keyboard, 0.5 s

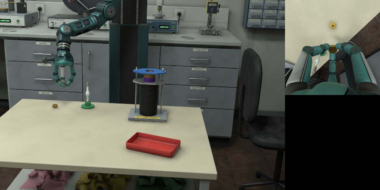R -356 489 1709, 0 100 0, -9 0 100, 18, tips 0 -17 152, 16 9 153, -15 8 152. Base. Camera 602, 1 30 95, 100 -3 0

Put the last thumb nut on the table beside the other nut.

> f47 x14
